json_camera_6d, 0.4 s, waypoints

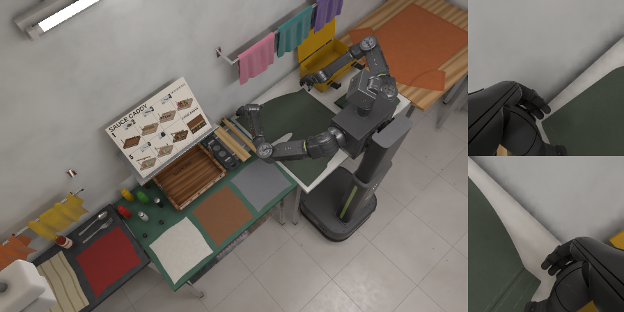R 451 -433 2188, 11 48 87, -63 -64 43, 46, tips 13 10 104, 18 69 106, 3 69 105, -10 69 102, -23 70 92. L 69 -245 2137, 11 48 87, 63 64 -43, 46, tips 13 -10 104, 18 -68 106, 3 -69 105, -10 -69 102, -23 -70 92. Base. Camera 1821, -10 -48 -87
{"right": {"position": [0.451, -0.433, 2.188], "rotation": [-0.767, 0.600, -0.230, -0.633, -0.643, 0.433], "gripper": 0.046, "thumb": [0.013, 0.010, 0.104], "index": [0.018, 0.069, 0.106], "middle": [0.003, 0.069, 0.105], "ring": [-0.010, 0.069, 0.102], "little": [-0.023, 0.070, 0.092]}, "left": {"position": [0.069, -0.245, 2.137], "rotation": [0.767, -0.597, 0.234, 0.632, 0.643, -0.432], "gripper": 0.046, "thumb": [0.013, -0.010, 0.104], "index": [0.018, -0.068, 0.106], "middle": [0.003, -0.069, 0.105], "ring": [-0.010, -0.069, 0.102], "little": [-0.023, -0.070, 0.092]}, "base": [0.000, 0.000, 0.000]}

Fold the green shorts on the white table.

{"right": {"position": [0.449, -0.412, 2.229], "rotation": [-0.764, 0.601, -0.233, -0.636, -0.643, 0.427], "gripper": 0.046, "thumb": [0.013, 0.010, 0.104], "index": [0.018, 0.069, 0.106], "middle": [0.003, 0.069, 0.105], "ring": [-0.010, 0.069, 0.102], "little": [-0.023, 0.070, 0.092]}, "left": {"position": [0.061, -0.236, 2.178], "rotation": [0.767, -0.597, 0.236, 0.634, 0.645, -0.428], "gripper": 0.046, "thumb": [0.013, -0.010, 0.104], "index": [0.018, -0.069, 0.106], "middle": [0.003, -0.069, 0.105], "ring": [-0.010, -0.069, 0.102], "little": [-0.023, -0.070, 0.092]}, "base": [0.000, 0.000, 0.000]}
